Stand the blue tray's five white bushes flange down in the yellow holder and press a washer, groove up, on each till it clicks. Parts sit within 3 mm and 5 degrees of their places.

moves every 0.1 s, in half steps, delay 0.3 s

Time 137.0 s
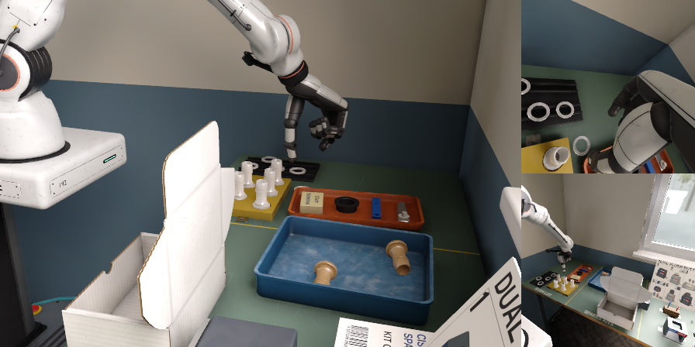C521 R530598534497600498582503557043t522518677i522603663m509561605r486557594l469556585e424471510

Rt501508489i500495500
Rt501510496i500495500
Ri500496500
Rt501507500
Rt500507500i500498500
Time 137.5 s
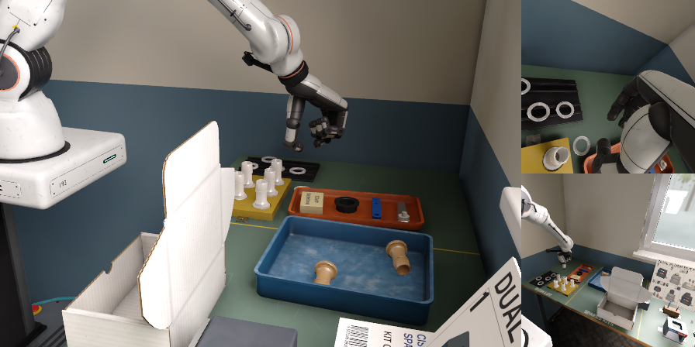C521 R530598534497600498582503557022t523532656i525590656m509561605r486557594l469556585e424471510

Rt500500499i500497499
Rt501508496i502489495m500500497r500500497l501500497
Rt500502500i500499500m499501501r499500500l501500500
Rt500502500i500499500m499501501
Rt500500502i499505503r500500502
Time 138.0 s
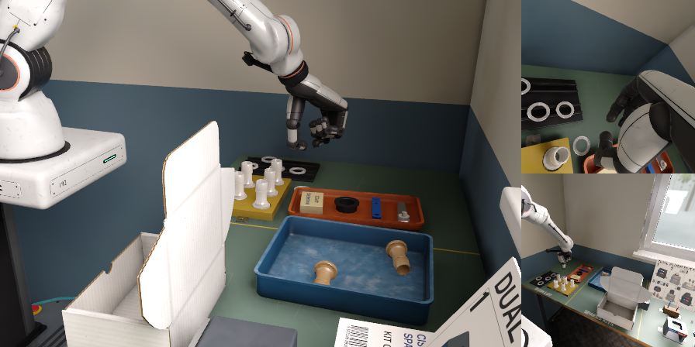C521 R530598534497600498582503557008t524543654i525585656m509561605r486557594l470556584e424471510

Rm500500501
hold
Ri500501500
hold
R499512498
R500540500
R500560500
R500564500
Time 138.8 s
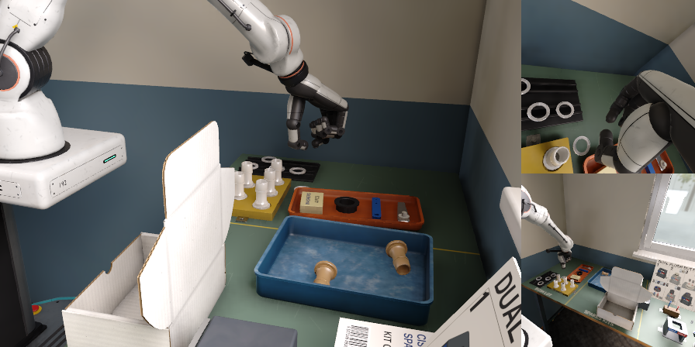C521 R530598534497600498582503557005t525547655i526585657m509562606r486557594l470556585e424471510

R500558500502502499500
R499550498
R499532498
R499512498
hold
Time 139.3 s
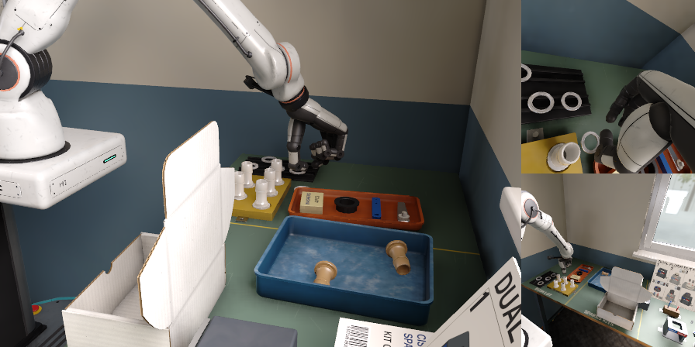C521 R531613534497600498582504557005t525547655i526585657m509562606r486557594l470556585e432477510

hold
R497498500
hold
R497504500
R496516498
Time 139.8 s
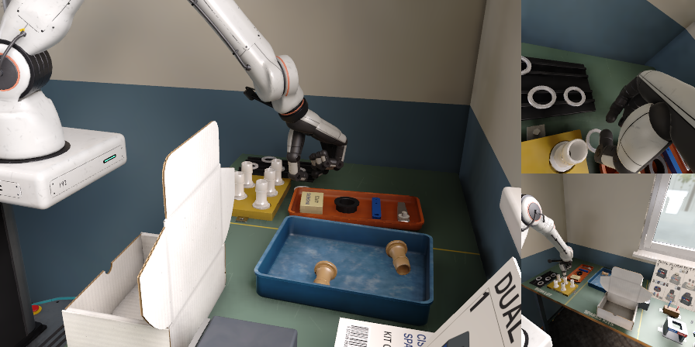C521 R531618534497600498582503557005t525547655i526585657m509562606r486557594l470556585e434479510

R496524498
R497522500
R500512500
R504506502
R505502503
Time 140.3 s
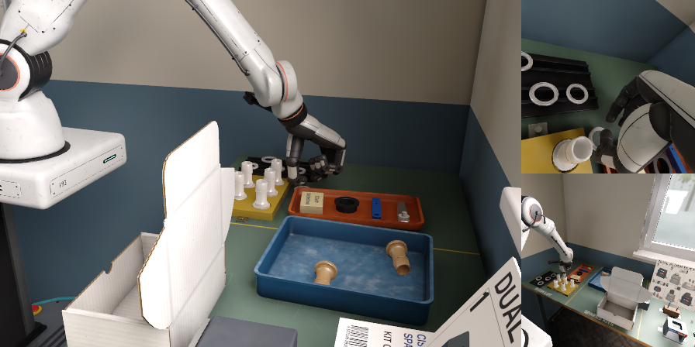C521 R530621534497600498582503557005t525547655i526585657m509562606r486557594l470556585e436480510

hold
hold
R497498500
hold
hold
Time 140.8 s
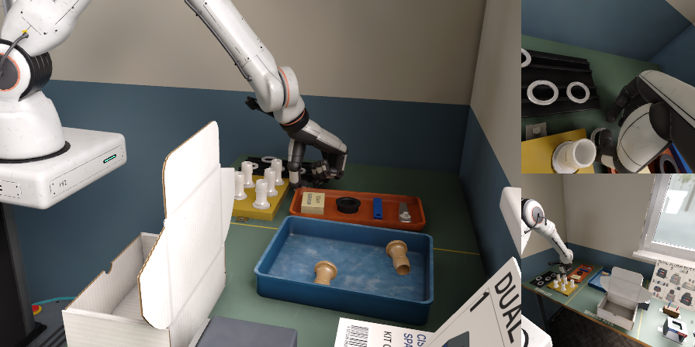C521 R531623534497600498582504557005t525547655i526585657m509562606r486557594l470556585e438482510

hold
R499500498
hold
hold
hold
Ri499501500
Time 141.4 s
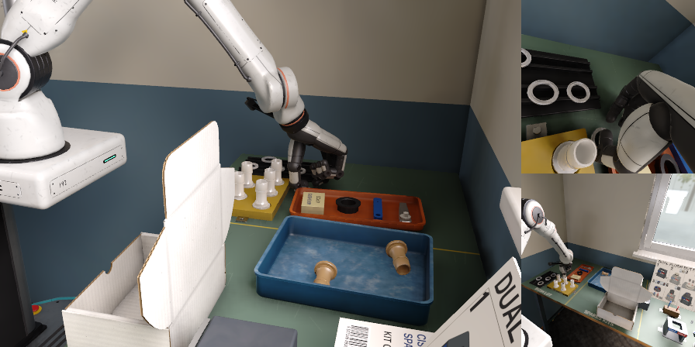C521 R531624534497600498582503557005t525547655i526585657m509562606r486557594l470556585e438482510

R497500500
Rt499501499
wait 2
Rt500505500i500496500
hold
Ri500496501
Rt500503500i500496500
Ri501495500
Rt500503500i501495500m499500500
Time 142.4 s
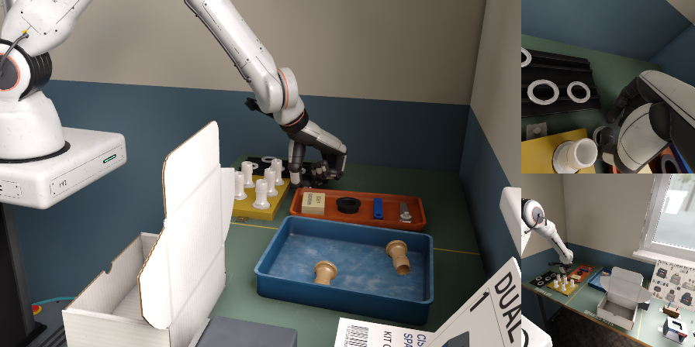C521 R531624534497600498582503557000t524552654i526583656m509562606r486557594l470556585e438482510

Rt500503500i501496500
Rt500503500i501496500
R499494498t500500499i500499500
R500488500t500502498i500497498m500500497r500500497l500500497
R501482502m501500495r500500496l501500496
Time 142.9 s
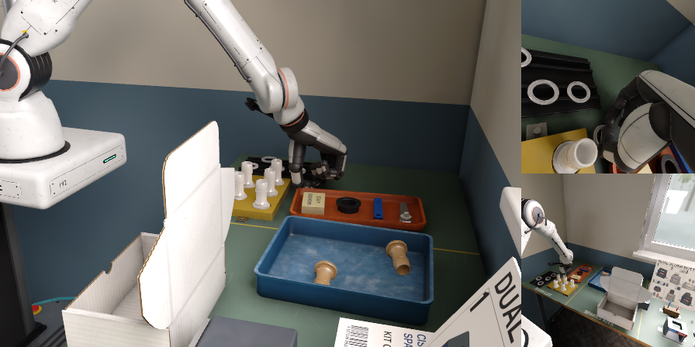C521 R531624534497600498582503557000t524555655i527577657m508562605r486557594l470556585e438482510

R502478503t500504498i500496498r500500496
R501480502t500504499i500497499m501500495r500500496l501501496
R503480500t500503499i500498499m500500496r500500496
R503484500m500500496r500501497l500501497
R500490500
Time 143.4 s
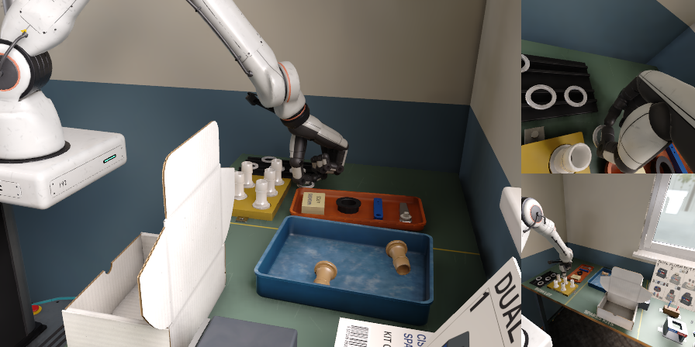C521 R532620535497600498582503557000t524555654i526576656m509562600r486557590l470556581e436481510

Rr499502499
hold
hold
R499484518500504503500
R500470538501510504500
R502474552501514504500
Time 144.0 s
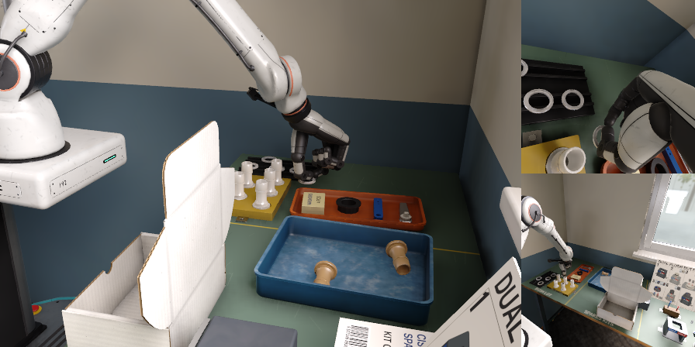C521 R532618535497600498582503557000t524555655i526577657m509562596r486558586l470557577e435480511

R503488556501516504500
R504494553501516504500
R503496549500516503500m500501500r500500499
R503496543498516501500t501504498i501497498m500501499r500501498l500500499
R505498539500514500500m500501497r500501497l500501498
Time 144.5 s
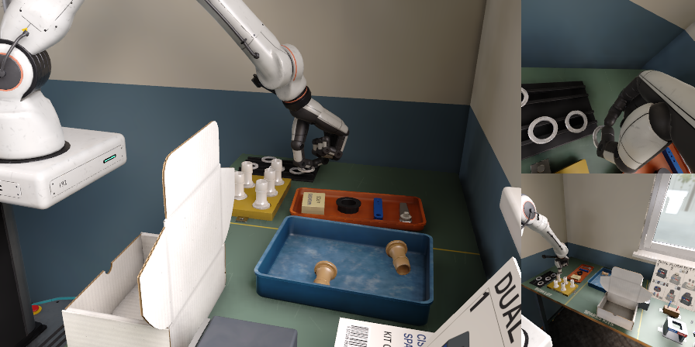C521 R533614545494600500587506549000t524555655i526577657m509562596r486559586l470557577e434479516

R504500535500514500500
R502500529499512498500t500504498m500500497r500501498l501501498
R501500527499512498500
R501500524499512498500
R503502523497510500500
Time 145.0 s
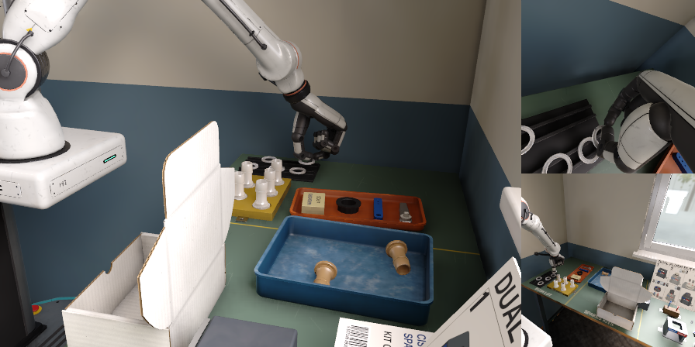C521 R535614557492600500593508536000t525555655i527576656m509563593r486559583l469558575e434480522

R503500523499510498500
R502502522499510498500
R499504521499510498500
R496506521499510498500
R496506518499508498500
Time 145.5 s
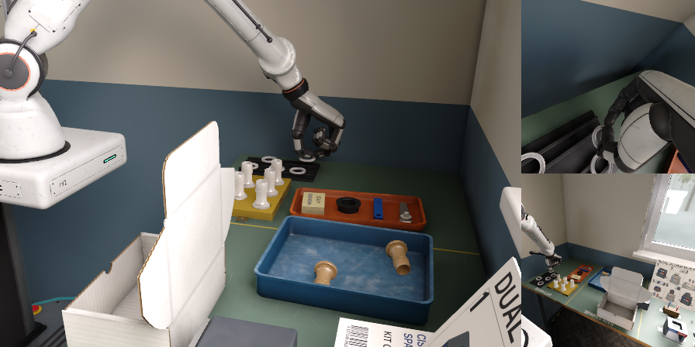C521 R536615564492600499596508528000t525555655i527576656m509563592r486560582l470559574e434481527

R496502511499506498500
hold
hold
hold
hold
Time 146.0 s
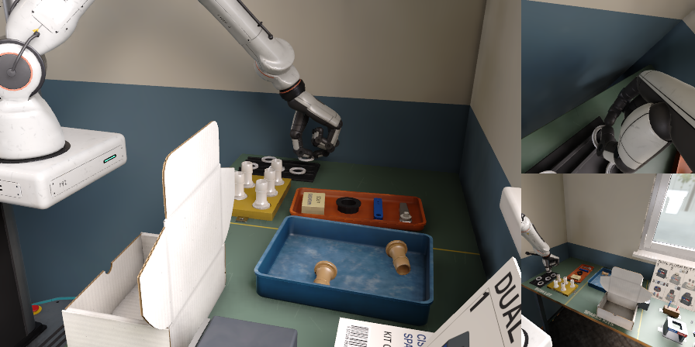C521 R535617570493600499598507519000t524555655i527576656m509563592r486560582l470559574e434482531

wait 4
R497502500
R497510500502498499500
R497512500
R499508498
hold
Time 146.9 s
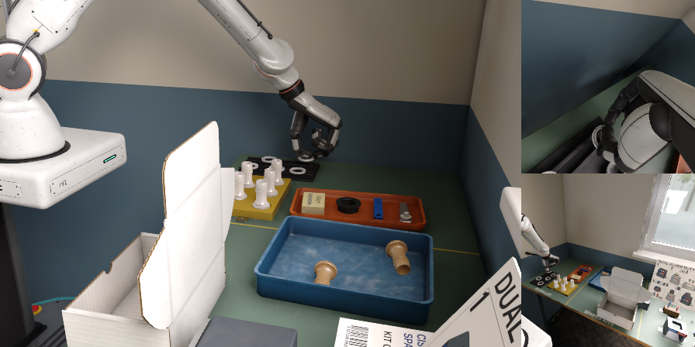C521 R535617570493600499598507519000t524555655i527576656m509563592r486560582l470559574e434482531

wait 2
Rt500502499i500498499
Rt501500500i500499500
Rt500499500i500501500
Rt500498500i500502500
Rt500497500i500503500
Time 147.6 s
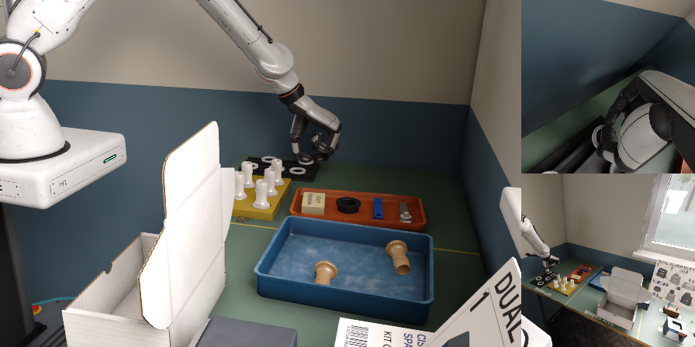C521 R535619570494600500598506519000t524555655i527576656m509563592r486560582l470559574e435483531

Rt500493500i499508500m500499506r500498504l501498503
Rt500495500m500500509r500498507l501497504
Ri499505500m500499510r500499506l501496505
Rm500500503r499501505l500499506
Rm499500503r500500503
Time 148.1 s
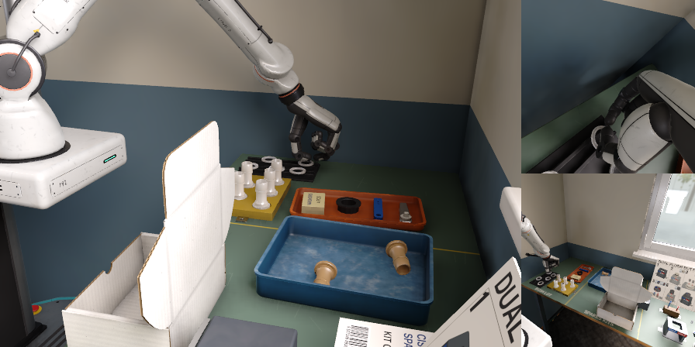C521 R535619570494600500598506519000t525552655i527579656m509563592r486560582l470558574e435483531

R496484495m499500503r500500503l500501504
R493460488500498500500m500500503r500499502
R491450482502494499500m500500502r500499502
R490462480503492500500
R491476482502492503500
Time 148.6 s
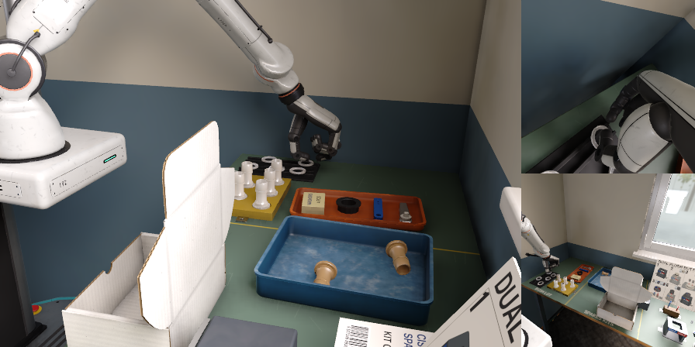C521 R535619570493600500598507519004t524548655i526586656m509562602r486558591l470555583e435483531

R492480486504492505500
R493480488504492505500
R494480489505490503500
R494480489505490503500
R496478488507488505500
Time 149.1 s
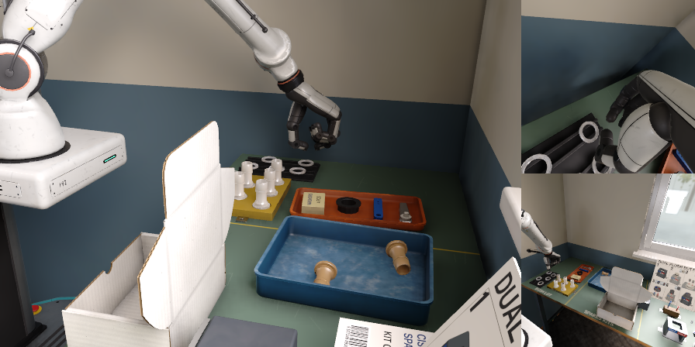C521 R534610565493600501597507525004t524548655i525586656m509561605r486557593l470556584e430477526

R495478491508486504500
R497478490510484503500
R496480488512484503500
R495480487512482503500
R491484489513482500500
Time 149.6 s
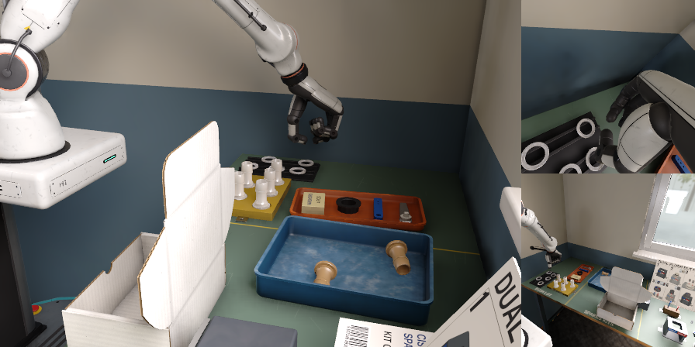C521 R532604562489599505593509536004t524548655i525586656m509561605r486557593l470556584e429476522

R493488491514482499500
R493492491515482496500
R493496491514482492500
R493500491512486493500
hold
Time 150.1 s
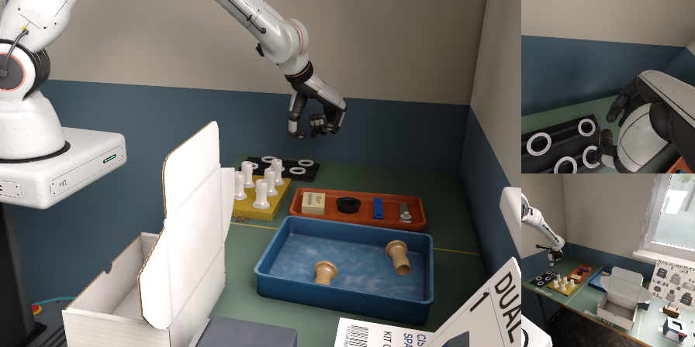C521 R531600560486598513587505550004t524548655i525586656m509561605r486557593l470556584e430476517

hold
hold
hold
Rt500499501i499502503
Rt500489511i497515514
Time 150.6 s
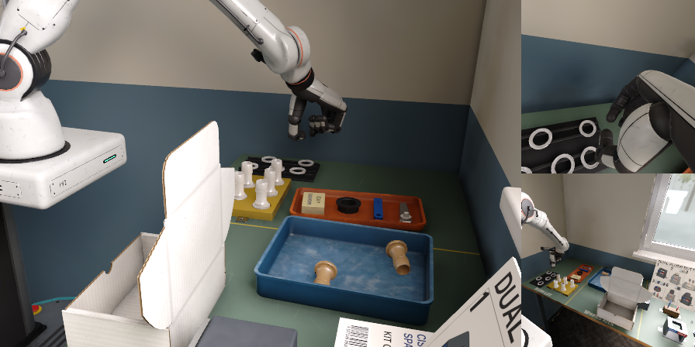C521 R530600559489597520580497560004t524548655i525586656m509561605r486557593l470556584e431476514

Rt499471521i495537521
Rt499453520i496551515m500500501
Rt500451508i500542504
Rt498467499
Ri501507498
Ri500502499
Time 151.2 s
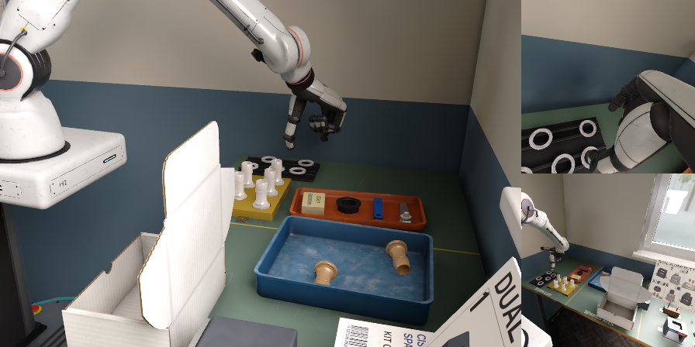C521 R530600559489597520580497559055t524518676i520625679m509562605r486557593l470556584e431476514

hold
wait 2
Rt500504501i500488502
Rt500510501i500483502
Rt500513501i500484501
Rt500513500i500487500
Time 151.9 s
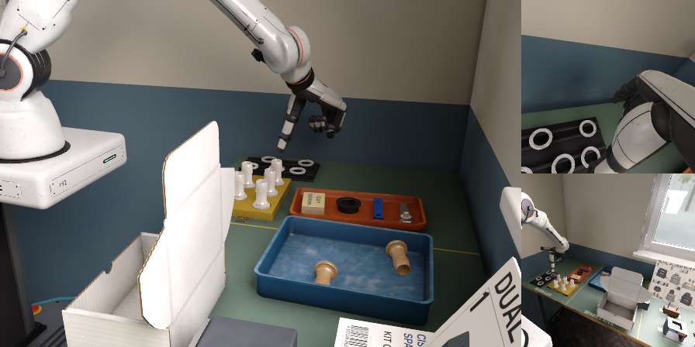C521 R530600559489597520580497559099t522485675i521648676m509561606r486557593l470556584e431476514

Rt500511500i500488500
Rt500512500i500487500
Rt500512500i500488500
Rt500511500i500488500
Rt500511500i500488500
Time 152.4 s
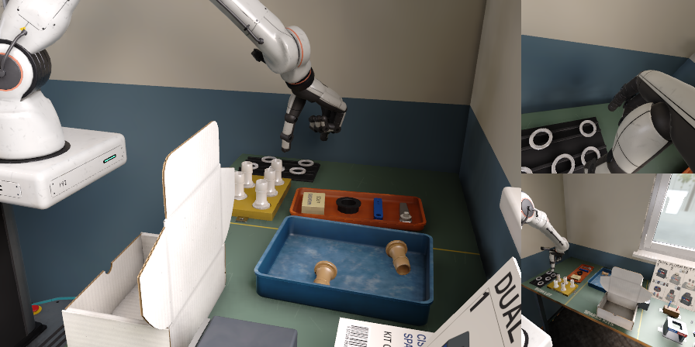C521 R530600559489597520580497559069t522502677i522623678m509561606r486557593l470556584e431476514

Rt500510500i500495500
Rt500510500i500496500
Rt500504500i499500500
Rt500507499i501489498m500500498r500500499l500500499
Rt500501500i500498500m500501500r500500501l501500500
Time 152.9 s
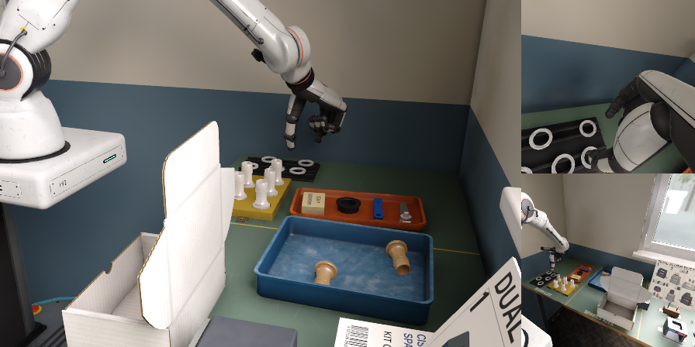C521 R530600559489597520580497559044t522519677i522606678m509561606r486557593l470556584e431476514

Rt500503500i500499500r500500501
Rt500517498i501487498m500500498r500500498l501500498
Rt500501500i500501500m500500501r499500500l500500501
Rt499498501m500500501r500500501l500500501
hold
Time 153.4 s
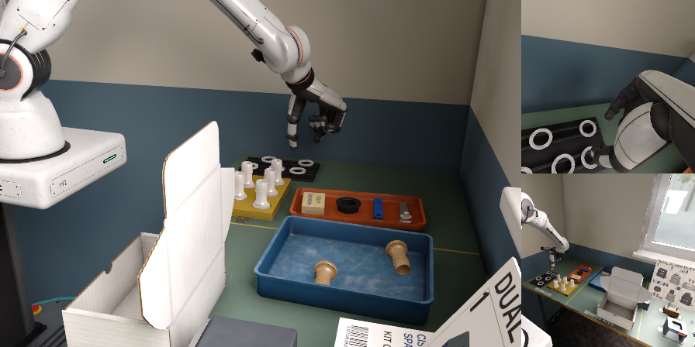C521 R530600559489597520580497559033t522527676i522601678m509562605r486557593l470555584e431476514

Rt500498500
hold
R499502508499498498500
R500514526499494498500
R502532539502492499500
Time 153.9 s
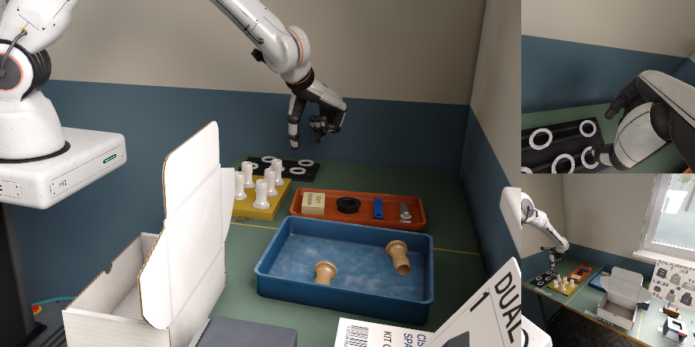C521 R530600559489597520580497559031t521530677i522603678m509562605r486557594l470555585e431476514

R503550543502492499500
R503548533500494500500
R500524516
R498504501500498497500
hold
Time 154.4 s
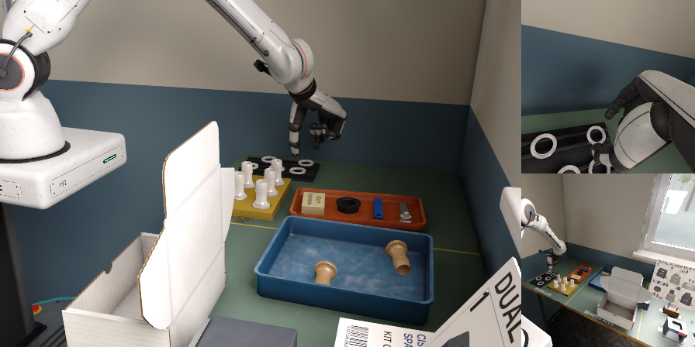C521 R531608568488597519577497564031t521530676i522603678m509562605r486557594l470555585e436481517

hold
R497512500
R497526500
R497530500
R499520498502502499500
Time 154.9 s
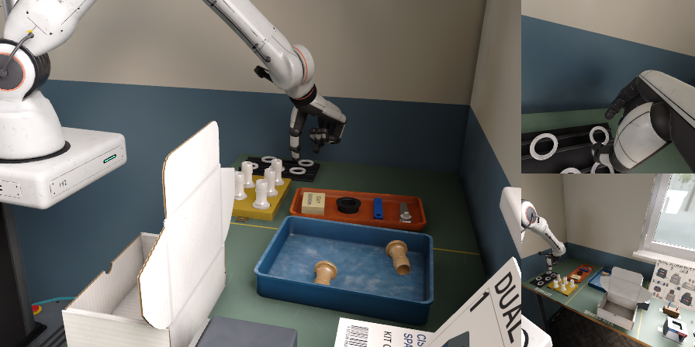C521 R531610568488597519576497565031t521530676i522603678m509562605r486557594l470555585e438483518

R499510498
hold
hold
Rt500503500i500499500
R497500500t500505500i500497500
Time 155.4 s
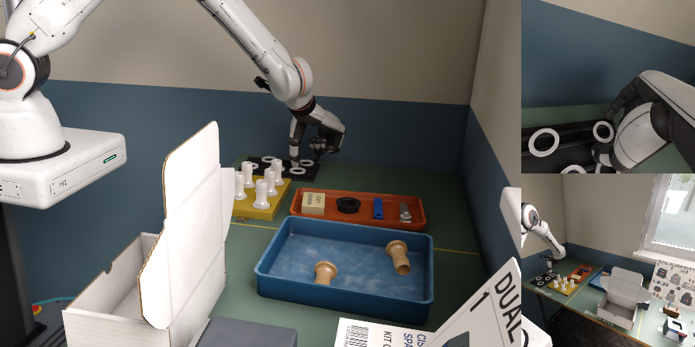C521 R531616569488597519576496565031t521530676i522603678m509562605r486557594l470555585e441486519

hold
Rt500505500i499497500
Rt500505500i499497500
Ri500496500
Rt500506500i500496500
R496494495t500506499i500496500
R480464480502506499500t500507499i500496500
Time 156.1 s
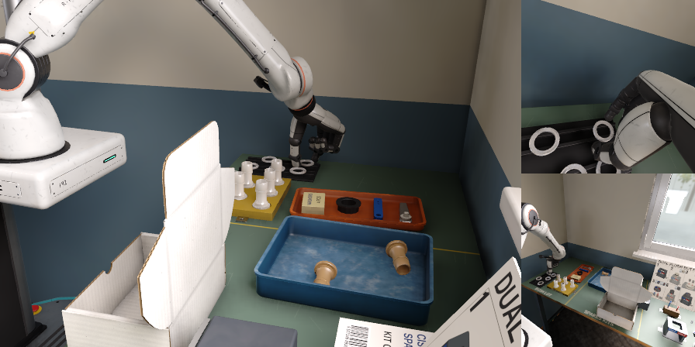C521 R531616568488597519576497565027t522533677i521599678m509562605r486557594l470555585e441486519

R464430460503510498500t500501500i500499500
R447416432503512498500t500504499i500495499m500500499r500500498l500500499
R437428410500512500500t500508498i501491498m500499495r500500496l501500496
R435446398500508503500t500510498i501490498r500500496
R440462394500504503500m500500495r500500496l501501496
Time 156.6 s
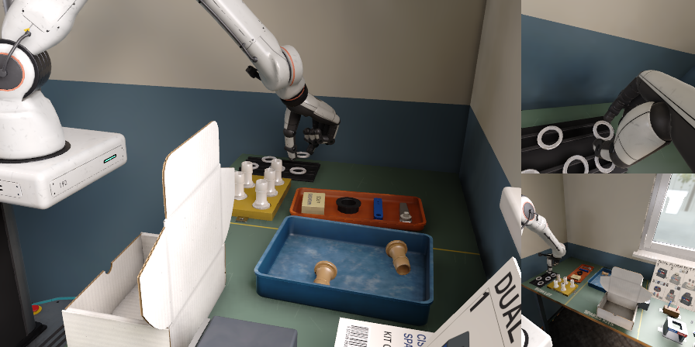C521 R526607563491597521579494561021t522537677i522597678m509562605r486557594l470555585e434479516

R453490405498500504500t500505499i500496499m500500495r500500496l501501496
R468512423t500495502i499504502m500501506r500500504l500500504
R484516457t500498502i499502502
Rt499500501i499500501
Rt500505500i500495500
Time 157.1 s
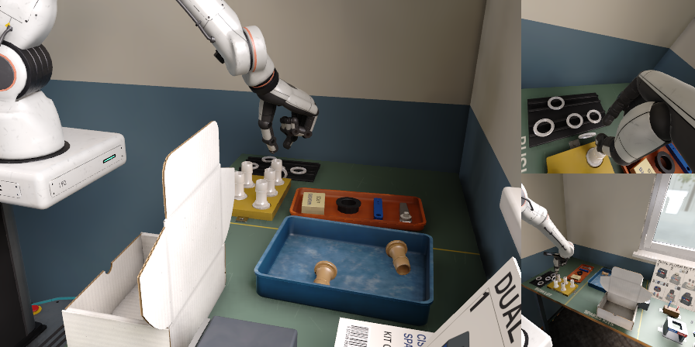C521 R513597539493597522583494555006t522547675i523587676m509561598r486557588l470556579e416467507

Rt500505500i500495500
R499498498500500500500t500504500i500495500
Rt500504500i501495500
Rt500504500i501495500
R497498500i501495500
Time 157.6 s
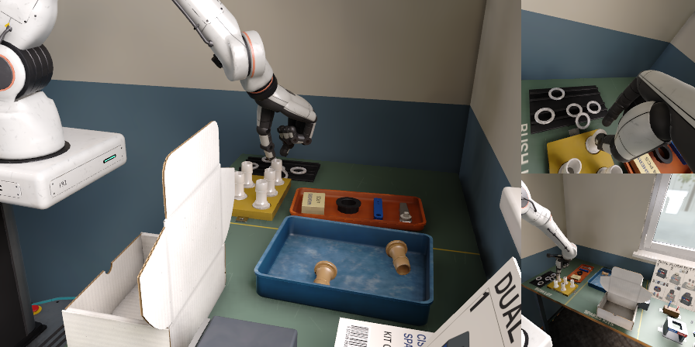C521 R511599533491597521583496556004t522549676i522585678m509562606r486557594l470556585e417467505

Rt499504500i500495500
Rt499504500i500495500
R501490504502496499500t500496500i499506500
R510468523500484497500t500488500i498513499
R522458541498470497500t500483500i498518500
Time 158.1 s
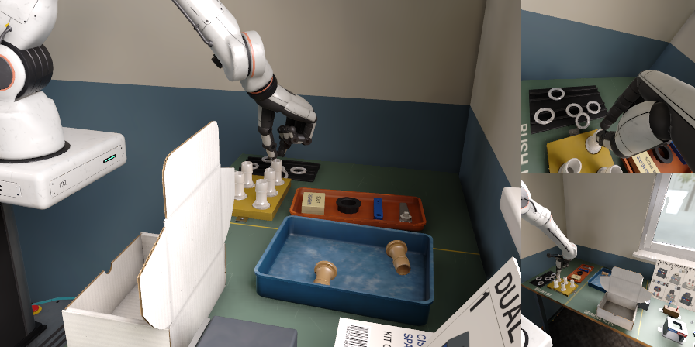C521 R511599533491597521583496556000t521554677i523578679m509562606r486557594l470556585e417467505

R540484560496460498500t500482500i499518500
R549526569498454501500t500486500i499514500
R546556565500452503500i500509500
R538564552501454502500
R527564537501462502500
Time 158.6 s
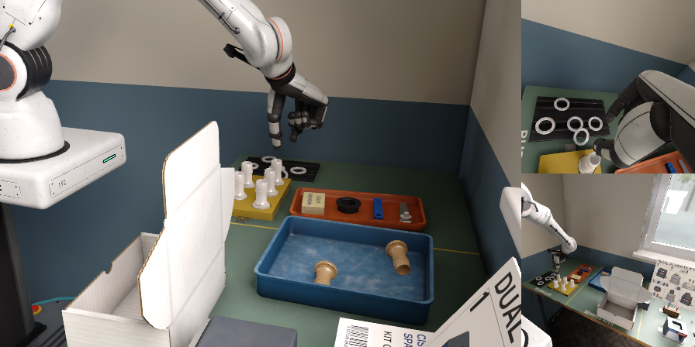C521 R518594544488598517566495575023t521536677i522597678m509562606r486557594l470556585e421470507

R514554522501474502500
R505528509503486500500
hold
R499496498
hold
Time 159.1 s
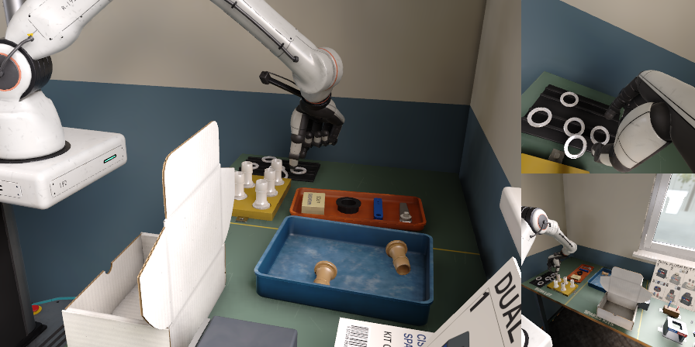C521 R525609554480597511538498592031t521530677i522603678m509562606r486557594l470556585e444489511

R497504500
R500520500
R500532500500502500500
R498530501
R497520500
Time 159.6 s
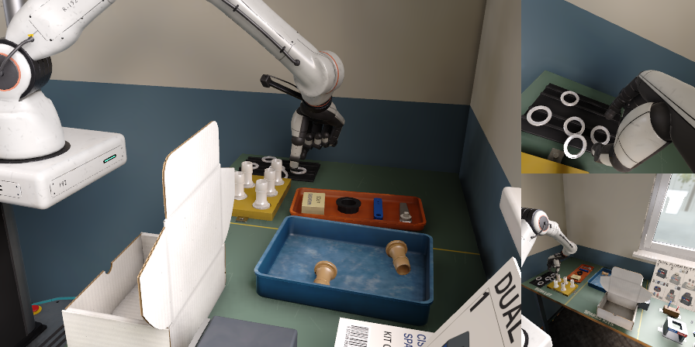C521 R525611555480597511536497593031t521530677i522603678m509562606r486557594l470556585e445490511

hold
hold
hold
R497500500
hold
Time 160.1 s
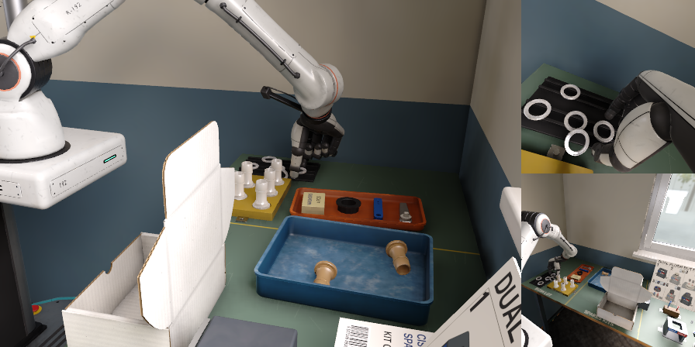C521 R525617555480597511537497593031t521530677i522603678m509562606r486557594l470556585e448494511

hold
R499500498
R499502498
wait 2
Ri499500500
Rt500506500i499495500
R496500498
Ri500495500
Rt500505500i500493500
R497500500t500505500
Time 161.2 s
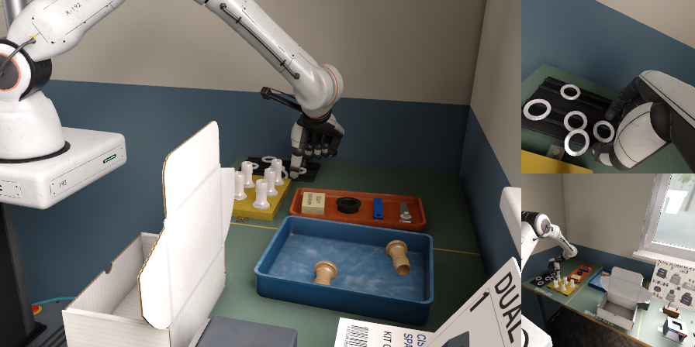C521 R525617555480597512537496593030t521531677i521602678m509562606r486557594l470556585e448494511

Rt500505500i500492500
Rt500500499i500491499
Ri501491499
R496482495499494498500t500503500i500495499
R494444492499486498500t501508499i501493498m500500499r500500499l500500499
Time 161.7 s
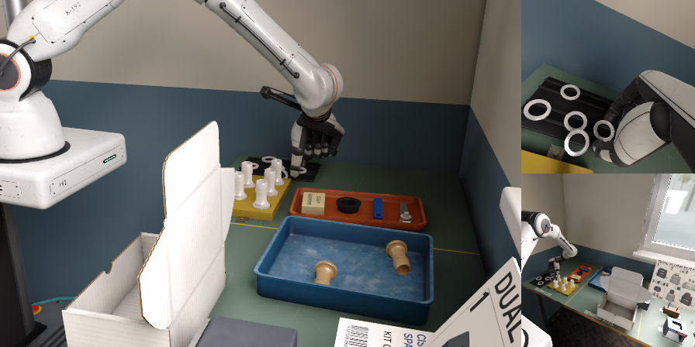C521 R525617555480597512537496593022t521536677i521597679m509562606r486557594l470556585e448494511

R485416481499476496500t501513498i501491498m500499495r500500496l500500496
R469412461499466496500t501514497i501489497l501500496
R456428441500462500500m500500495r500500496l501501496
R448450427500460503500t501512498i502488497m500500495r500500496l501501496
R448480427499464506500r500500496
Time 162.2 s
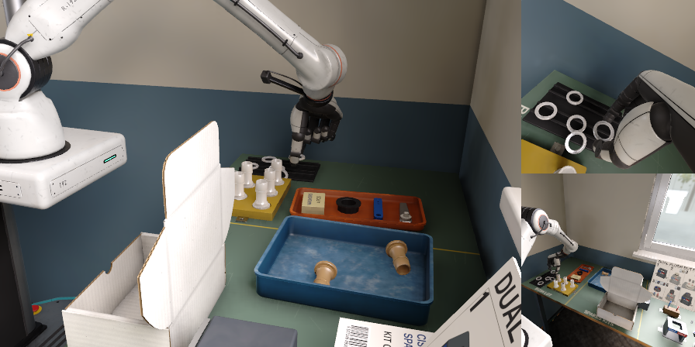C521 R524607553482598509527496596021t521536677i521593678m509562604r486557592l470556583e445490511

R458510444499474508500m500500496r499501496l500501497
R474520467499484508500m500500496r499501496l500501497
R489512486499492506500
Rm500500496r500501497l500501497
Rt501509498i501492498m500501496
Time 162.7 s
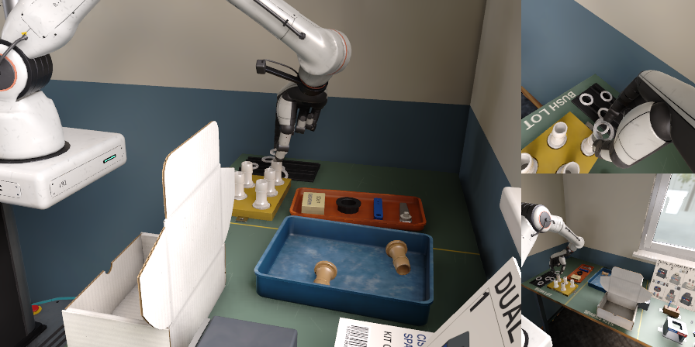C521 R511599535479598503495496600020t521536677i522593678m510562596r486557585l470558576e441486505

Rt500506499i500494499m500502498r500502499
R497498500m499501501r499502501l501500501
Rm499500503l501499502
R497498500m500500503r500500502l501499502
hold
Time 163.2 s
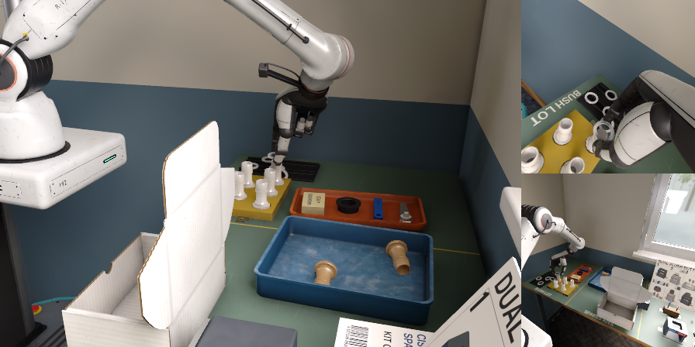C521 R511600534478597502493496600021t521536677i521594679m510563590r486559581l469559573e443487505

hold
R497514500498500501500
R499528498m500500502r500500501l500500501
R499534498
R499532498
R498534497
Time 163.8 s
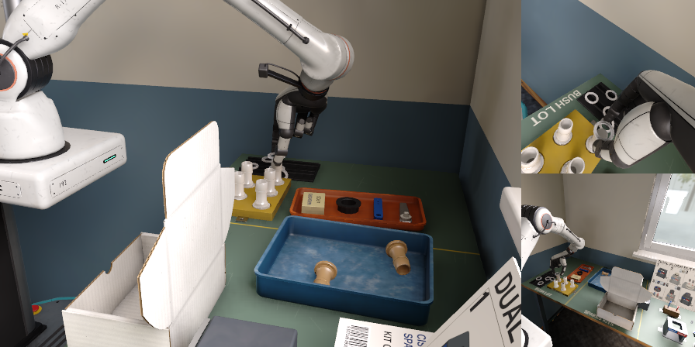C521 R511601534477597502493497600021t521536677i521594679m510563593r486559584l470558575e443488505

R498532497
R499526498
R497518500
R497508500
R497502500
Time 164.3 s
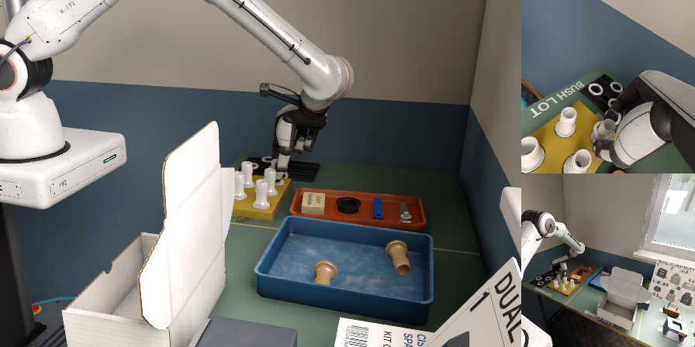C521 R511610534476597501493497600021t521536677i521594679m510563595r486559584l469558576e447493505

Rt500507498i501492498m499500500
Rt500508498i501491498m499500498r499501498l501500499
Rt500507499i501493499m500500498r500501498
Rt500502500i500498500m501500500r500500499l500500499
Rt500499500i500501500r500499501l500500501
